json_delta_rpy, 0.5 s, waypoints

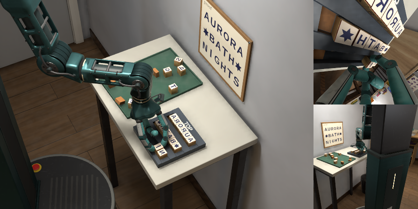R 439 -174 39, 24 -55 -80, 32 -73 60, 32, tips 0 30 107, 19 11 156, -19 11 157. Base. Camera 391 -1190 1357, 4 67 -74, 100 -8 -2

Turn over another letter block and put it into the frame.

{"arm": {"position": {"x": 0.2, "y": -1.8, "z": -5.2}, "rotation": {"roll": 0.0, "pitch": -0.1, "yaw": 0.0}, "grip": 0.12, "thumb": {"thumb_x": 0.0, "thumb_y": -0.1, "thumb_z": 0.1}, "index": {"index_x": -13.6, "index_y": -7.8, "index_z": -5.8}, "middle": {"middle_x": 13.3, "middle_y": -7.6, "middle_z": -5.4}}, "base": {"forward": 0.3, "left": 0.0, "turn_left": 0.0}}
